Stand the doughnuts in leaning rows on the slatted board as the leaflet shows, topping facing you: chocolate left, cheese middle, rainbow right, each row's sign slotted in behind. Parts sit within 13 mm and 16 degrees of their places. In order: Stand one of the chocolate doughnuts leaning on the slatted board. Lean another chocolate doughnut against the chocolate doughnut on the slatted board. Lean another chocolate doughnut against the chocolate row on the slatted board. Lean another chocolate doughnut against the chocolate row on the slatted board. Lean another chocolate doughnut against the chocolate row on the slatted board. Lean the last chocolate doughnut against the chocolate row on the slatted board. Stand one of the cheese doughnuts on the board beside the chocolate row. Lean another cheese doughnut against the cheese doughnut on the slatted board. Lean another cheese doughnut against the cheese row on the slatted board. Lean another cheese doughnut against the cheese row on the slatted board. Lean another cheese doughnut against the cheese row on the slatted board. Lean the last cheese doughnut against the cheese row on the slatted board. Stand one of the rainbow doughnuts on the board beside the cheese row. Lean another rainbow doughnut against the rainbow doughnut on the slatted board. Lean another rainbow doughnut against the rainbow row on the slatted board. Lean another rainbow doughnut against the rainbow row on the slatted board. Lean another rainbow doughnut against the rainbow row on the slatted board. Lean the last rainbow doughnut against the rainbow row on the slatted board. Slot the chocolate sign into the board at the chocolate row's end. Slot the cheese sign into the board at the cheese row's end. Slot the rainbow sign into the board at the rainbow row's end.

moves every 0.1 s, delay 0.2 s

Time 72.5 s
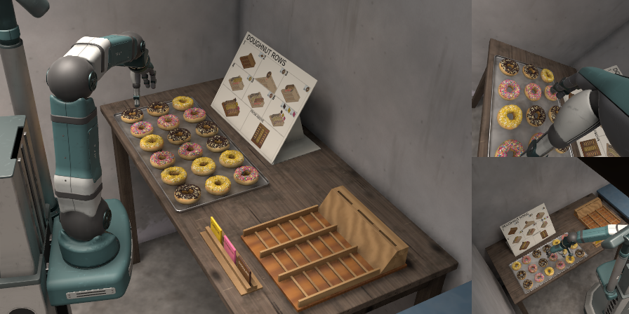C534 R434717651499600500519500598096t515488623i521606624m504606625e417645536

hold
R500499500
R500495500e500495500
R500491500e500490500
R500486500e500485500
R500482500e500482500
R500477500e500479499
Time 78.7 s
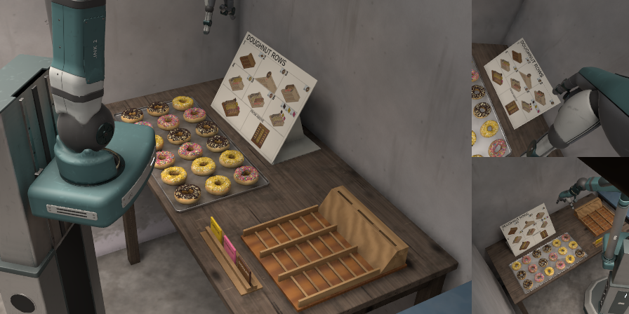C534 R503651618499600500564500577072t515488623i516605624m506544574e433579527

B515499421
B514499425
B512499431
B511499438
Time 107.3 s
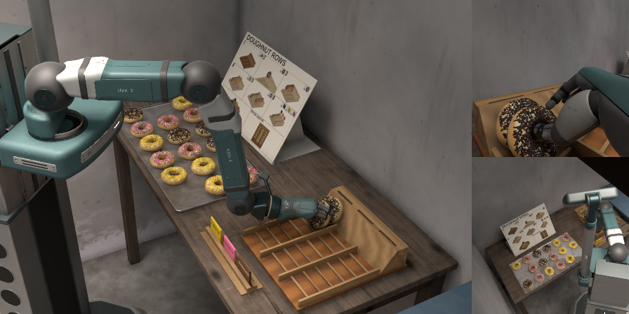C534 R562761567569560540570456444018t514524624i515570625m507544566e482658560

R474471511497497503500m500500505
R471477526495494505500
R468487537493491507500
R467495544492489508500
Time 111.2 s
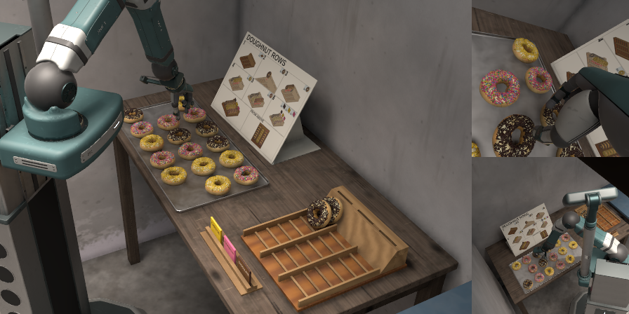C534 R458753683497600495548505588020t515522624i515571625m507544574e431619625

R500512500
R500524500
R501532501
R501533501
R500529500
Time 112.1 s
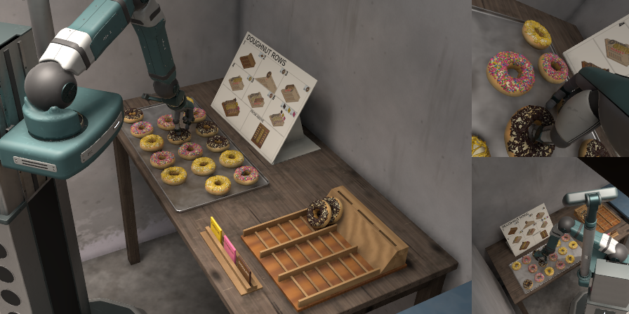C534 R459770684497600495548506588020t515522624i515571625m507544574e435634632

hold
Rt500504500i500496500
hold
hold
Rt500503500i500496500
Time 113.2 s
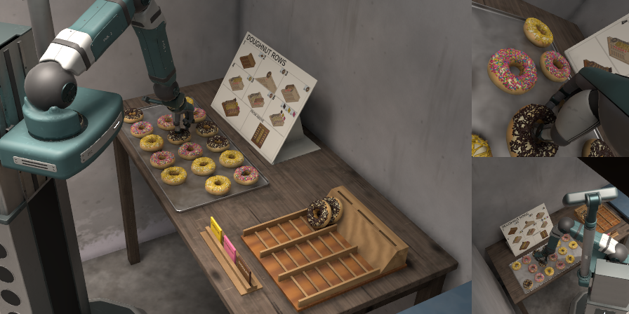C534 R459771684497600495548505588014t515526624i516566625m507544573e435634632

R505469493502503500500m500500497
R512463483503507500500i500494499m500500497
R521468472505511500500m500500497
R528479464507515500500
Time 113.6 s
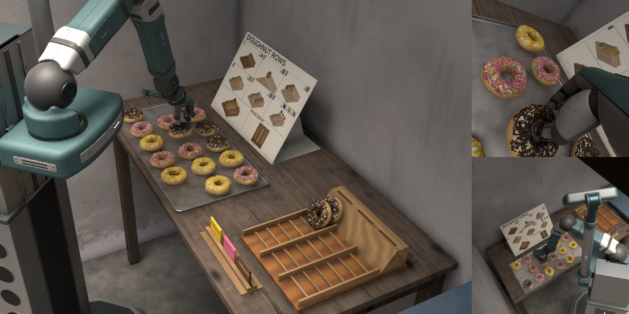C534 R462758679497600499553502584013t515527624i515566625m507544569e434624627

R532490459508517500500t501506499m500500497
R533495458508517500500
R533497458508517500500
R532498458508517499500
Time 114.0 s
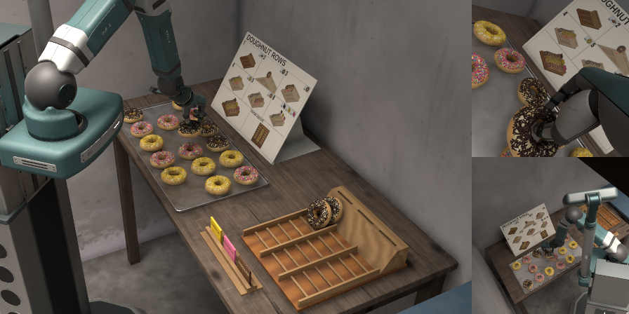C534 R474753664498599512572493569013t516527624i515566625m507544565e441619618

R532499458508517499500
R532500458508517499500
R533499457509517498500
R532499457509517498500
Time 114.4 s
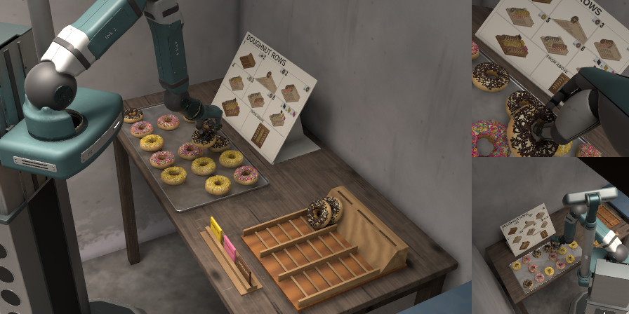C534 R486753650503598522585486551013t516527624i515566625m507544565e451619610

R532499457509517498500
R532500457508517497500
R533499457508517497500
R533499456509517497500
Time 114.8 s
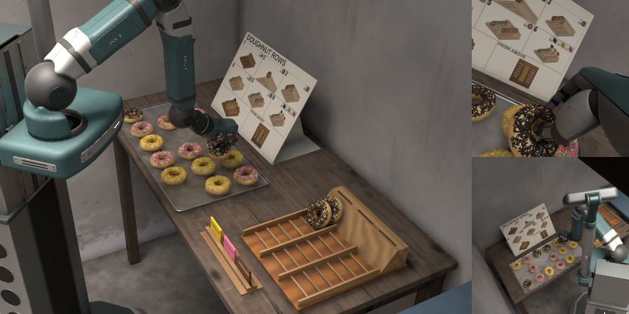C534 R499752633513594532594478526013t516527624i515566625m507544565e460622601

R533499456509517496500
R533499455509517495500
R533499454509516495500
R533499454509516495500
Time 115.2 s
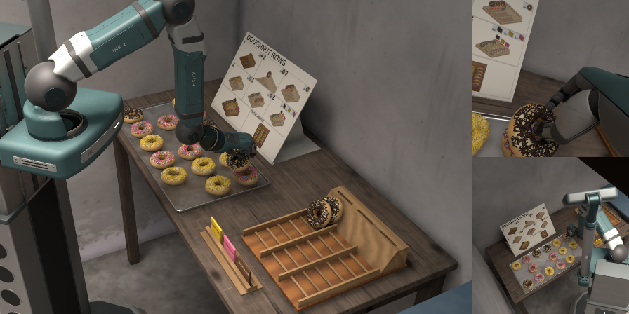C534 R515752614528587540596471496013t516527624i515566625m507544565e468627590

R534499454509516495500t499507499i501493499m500501499
R534499453509515494500
R534499453509515493500
R534499453509514493500
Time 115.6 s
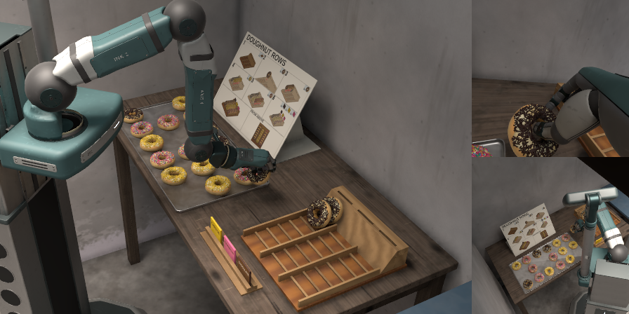C534 R527751598542580543591467474013t515528624i515566626m507545564e474632578

R534500454509514493500
R533500454508513493500
R532501455508512493500t502506498
R531502457507511493500
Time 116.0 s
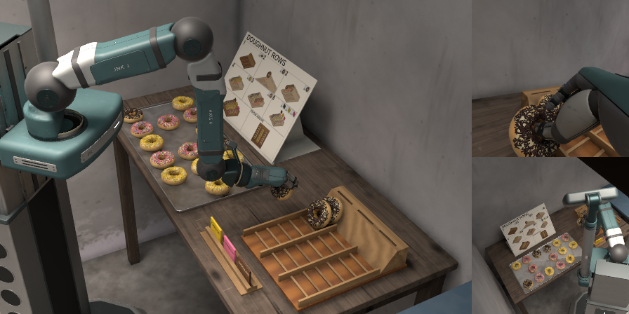C534 R542750580557570543580463453013t514528624i515565626m507545564e478639567

R526505464506509494500
R519508473504506495500
R511508483502504497500
R504504492501502499500
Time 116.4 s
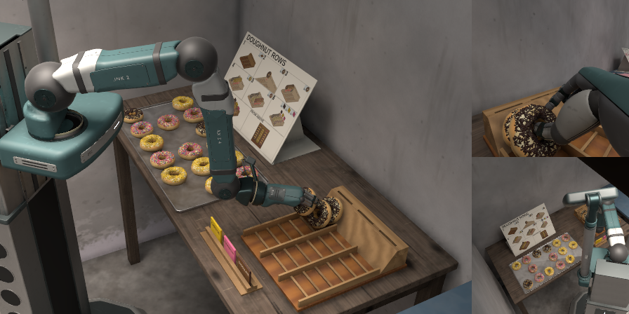C534 R554753565569560541570461440013t515528624i515565626m507545564e480647559

R501501497
hold
hold
hold
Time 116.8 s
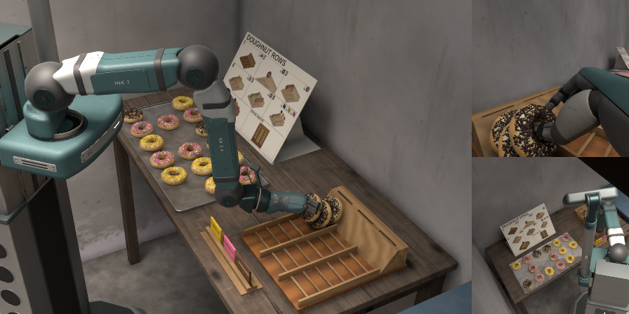C534 R555753563569559541569461439013t515528624i515565626m507545564e480649558

R499505500
R499511500
R499515500
R499515500
R499513499
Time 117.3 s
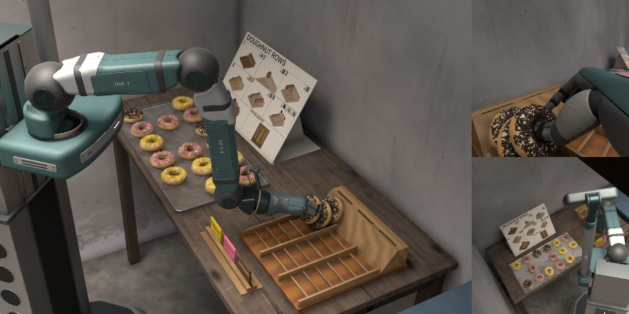C534 R554756563569559541569461439012t515528624i515565626m507545564e481652558

R498512499
hold
R500502500
hold
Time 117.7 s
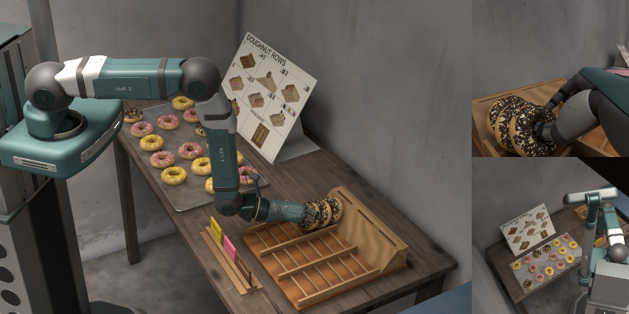C534 R554762563569559541569462439012t515528624i515565626m507545564e481657558

R500500500
Rt501505499i501495498
Rt500502500i500498500
Rt500499500i500501500
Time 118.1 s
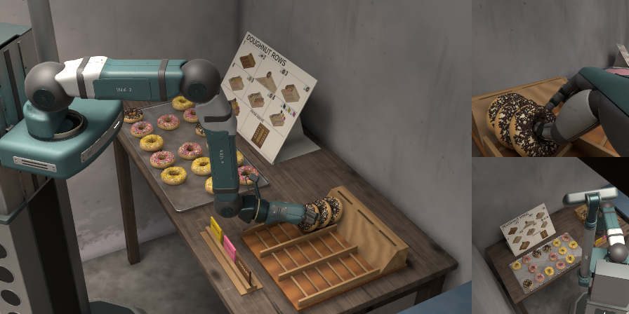C534 R554762563569559541569461439012t515528624i515565626m507545564e481657558

Rt500497500i500503500
Rt500495500i500505500
Rt500494500i500506500m500500502
Rt500498500i500504500m499499507
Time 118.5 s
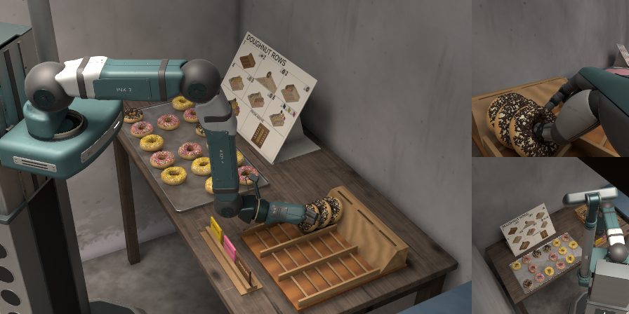C534 R554762563569559541569461439016t515525624i515567626m507545564e481657558

Rm499498508
R498499499m500499507
R492494496499501500500
R485486494i500499500
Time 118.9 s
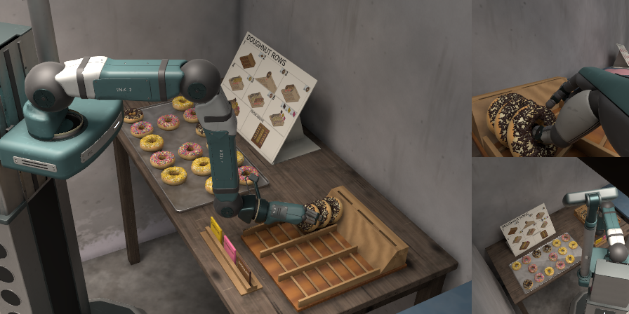C534 R554762563569559541569461439020t515522624i515572626m506543571e481657558

R479476502498499502500
R478470515497496503500
R477477533495492505500
R477488545493489507500m499500501
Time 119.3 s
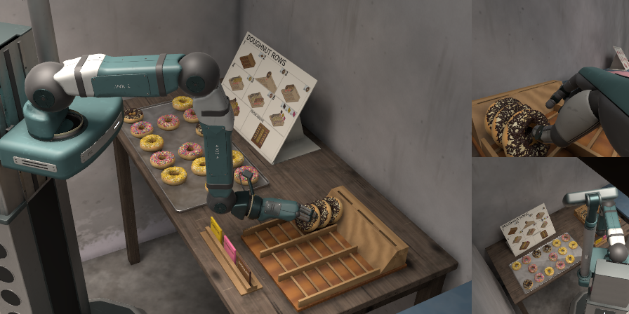C534 R546753564568562540571461441020t515522624i515572626m507543574e480646558

R477495552491486508500
R476498554491485508500
R476500554491485508500
R476500554491484507500
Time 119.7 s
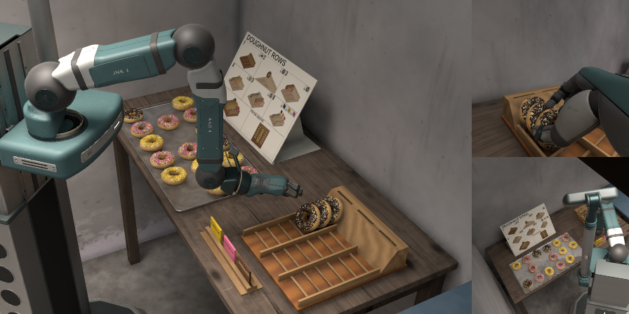C534 R536750583553573542583463459020t515523624i515571626m506543574e477636569

R476500554491484507500
R476500554491484506500
R476501554490483506500
R477500553490483505500
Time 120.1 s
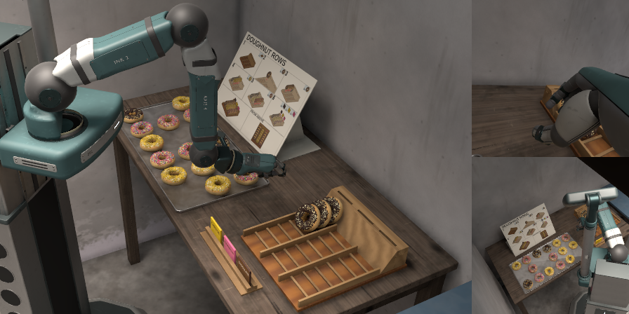C534 R527751602538582542592467480020t515523624i515571626m506543574e472630582

R477500553491483505500
R476500552491483505500
R476500552491483504500
R476500552491483504500
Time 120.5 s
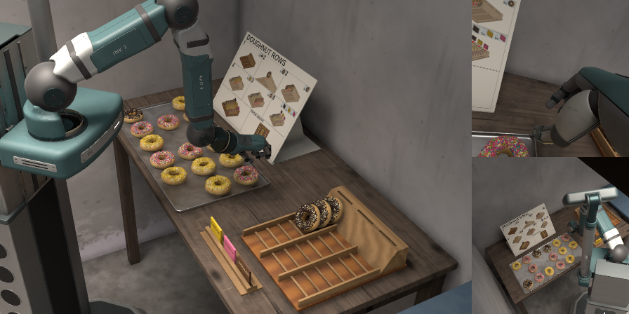C534 R517751623523590537596473507020t515523624i515571626m506543574e465625594

R476501552491483503500
R477500551491483503500
R476500551490483503500
R475500552490483503500
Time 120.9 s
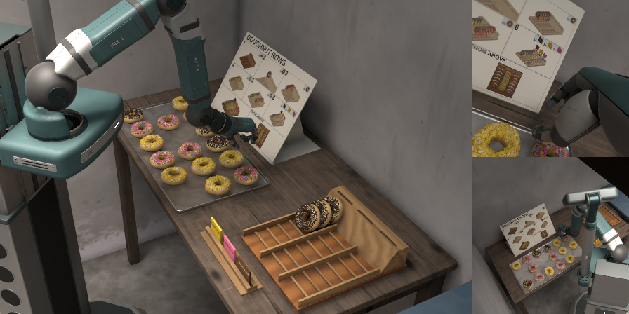C534 R507752643510595529592480533020t515523624i515571626m506543574e458623604

R475500552491483502500
R475500552491483501500
R475501552491483501500
R474501552491483502500
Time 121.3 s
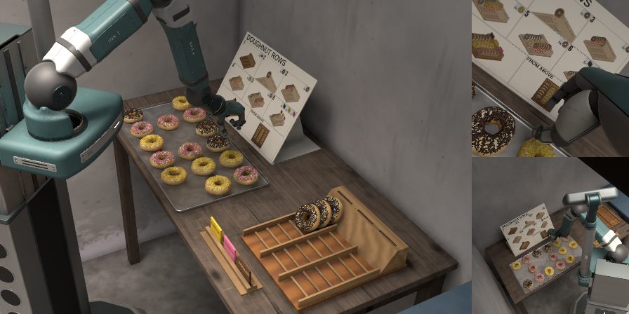C534 R497752663501599516582489557020t515523624i515571626m506543574e450623614

R474501552491484501500
R475500549492484501500
R479500541493487501500
R484500531495490500500
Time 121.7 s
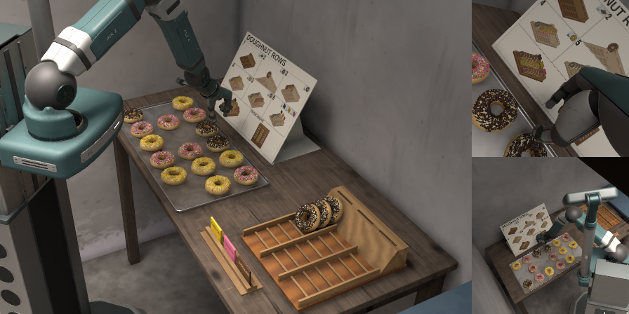C534 R487753684497600503565500576020t515523624i515571626m506543574e443627622

R490500518
R496500507499498500500
hold
hold
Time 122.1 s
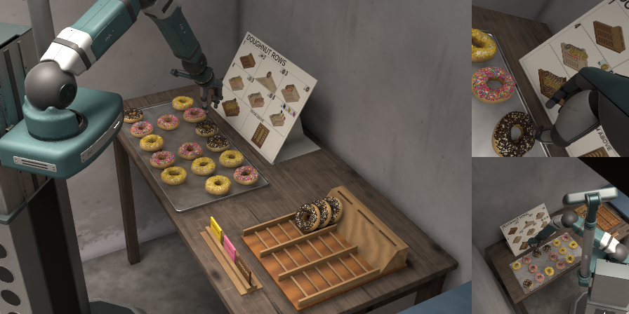C534 R482753694497600496556505583020t515523624i515571626m506543574e440629626

R499511500
R500522501
R500532501
R501534502
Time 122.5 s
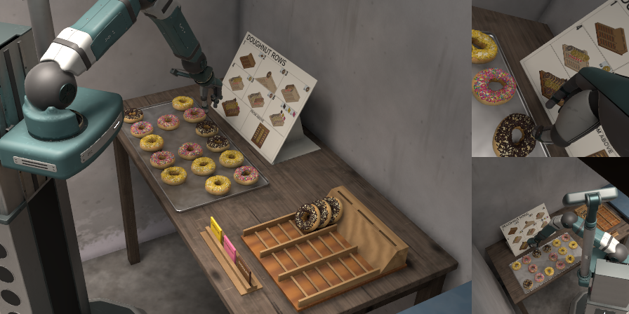C534 R481756694497600495556506583020t515523624i515571626m506543574e441633627

R500530501
R500522500
R500511499
hold
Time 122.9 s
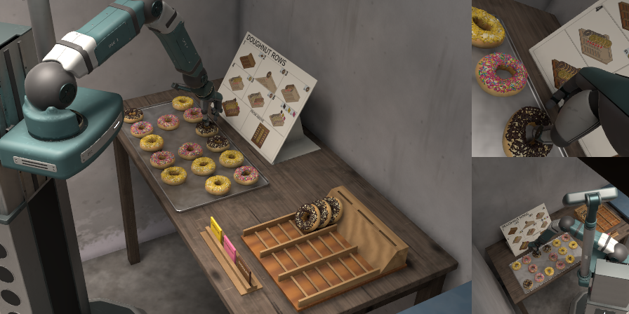C534 R482770695497600495556506583020t515523624i515571626m506543574e443643630

hold
Rt500504500i500494500
R500500500
Rt500504500i500494499
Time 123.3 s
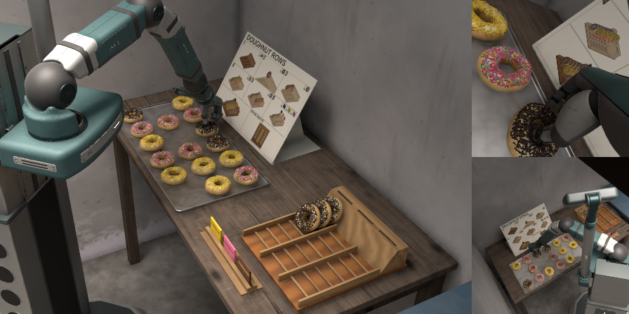C534 R482771695497600495556505583017t515524624i515569626m506543574e443644630

Rt500499500i500498499
Rt500503500i500495499m500500499
Rt501506499i501493499m500500497
R500498500
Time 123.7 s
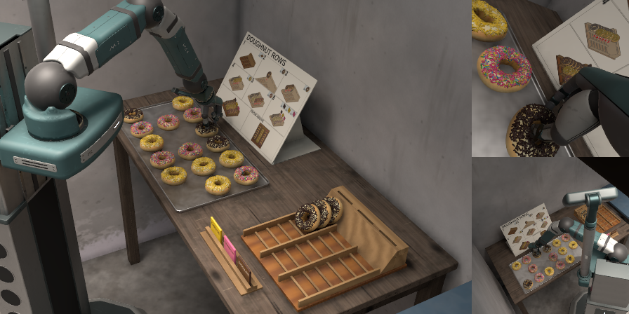C534 R482771695497600496556505583016t515524624i515567625m506543574e443644630

R500488499t501507498i501493498m500500497
R501476497501501500500m500500497
R506466488503504500500m500500497
R511463476504508500500t500507499i500494499m500500497
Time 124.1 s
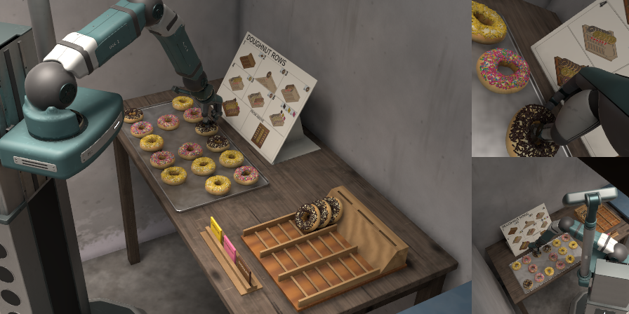C534 R482764694497600497557504582014t515525624i516565625m506543570e442640629

R517472464506512500500
R521484455508515500500m500500497
R523493451509516500500
R523496450509517500500
